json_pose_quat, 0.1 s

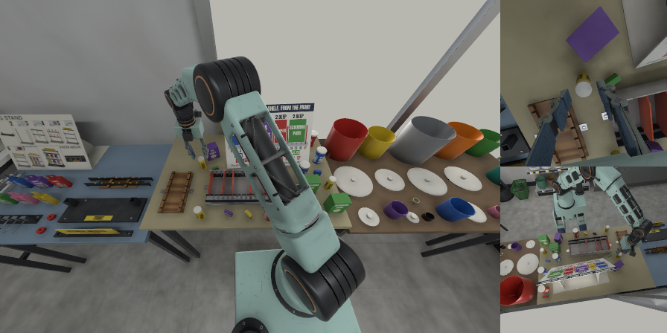R 540 331 903, 0 -1 -100, -6 -100 1, 48. Base. Camera -5 130 1476, 62 -4 -78, -7 -100 0
{"arm": {"position": [0.540, 0.331, 0.903], "rotation": [0.005, 1.000, -0.028, 0.000], "gripper": 0.048}, "base": [0.000, 0.000, 0.000]}

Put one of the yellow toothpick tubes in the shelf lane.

{"arm": {"position": [0.542, 0.331, 0.885], "rotation": [0.005, 1.000, -0.028, 0.001]}}
